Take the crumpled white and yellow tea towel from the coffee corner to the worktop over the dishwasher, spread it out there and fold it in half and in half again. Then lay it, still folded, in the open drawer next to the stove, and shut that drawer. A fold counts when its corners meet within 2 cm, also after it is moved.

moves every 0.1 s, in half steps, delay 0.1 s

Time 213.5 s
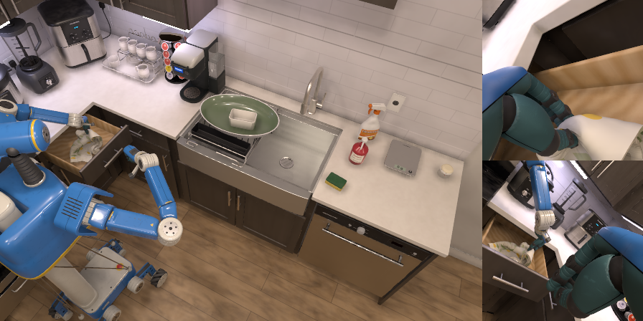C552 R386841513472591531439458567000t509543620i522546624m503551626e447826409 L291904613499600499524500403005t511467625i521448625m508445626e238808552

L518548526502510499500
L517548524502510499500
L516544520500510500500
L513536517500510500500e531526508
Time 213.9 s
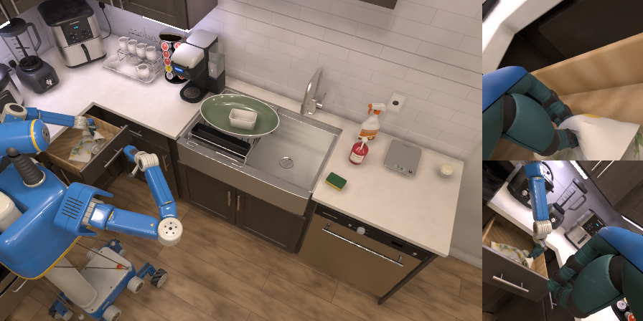C552 R386841512472591531439458567000t509543620i522546624m503551626e447826409 L295915619500600500517500401006t511467625i521448625m508445626e244816555

L507520510
Rt499500500
hold
hold
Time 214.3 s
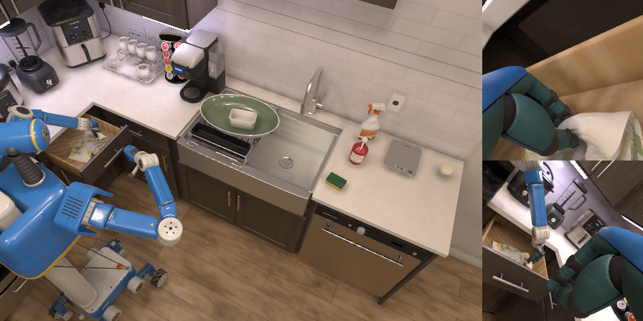C552 R386841513472591531439458567000t509543620i522546624m503551626e447825409 L296920622500600500512500401006t511467625i521448625m508445626e248820556

hold
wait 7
Lt508462482i498520489m497512493
Lt506480492i499505496m497501497
Lt504503498i500487500m498487499
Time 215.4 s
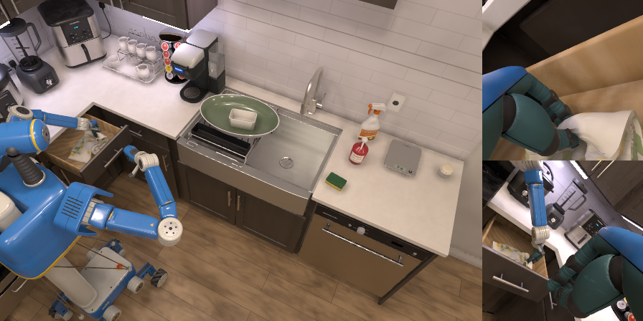C552 R386841512472591531439458567000t509543620i522546624m503551626e447825409 L296920622500600500512500401006t511467625i521448625m507445626e248820556

Lt504512500i500481501m500485500
Lt505514500i500481500m500484500
Lt504514501i500486500
Lt503509500i500496500m499497501
